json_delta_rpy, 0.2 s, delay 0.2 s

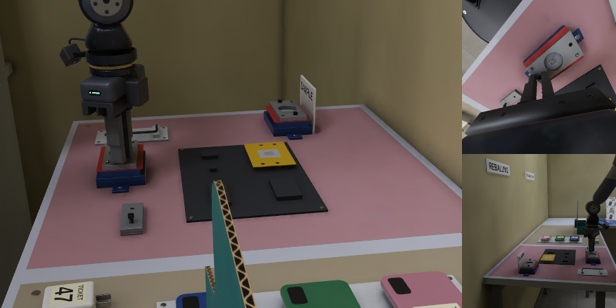R 389 -70 51, 1 0 -100, 66 75 1, 13. Camera 204 -869 368, 38 85 -37, 91 -42 -2

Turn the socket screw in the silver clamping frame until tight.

{"arm": {"position": {"x": -0.3, "y": 0.0, "z": -0.1}, "rotation": {"roll": 0.0, "pitch": -0.1, "yaw": 25.9}}}
